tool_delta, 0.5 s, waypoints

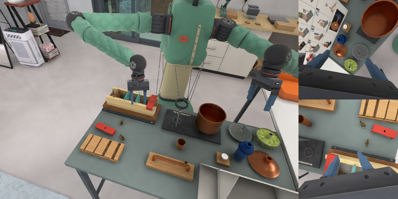R -22 626 639, 5 94 -33, -99 0 -14, 56. L 516 482 521, -4 94 -34, -3 34 94, 110. Base. Camera 1525, 4 69 73, 100 -6 0

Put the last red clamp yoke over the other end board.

R530614545523501436500 L500500500500500500500 B500500500
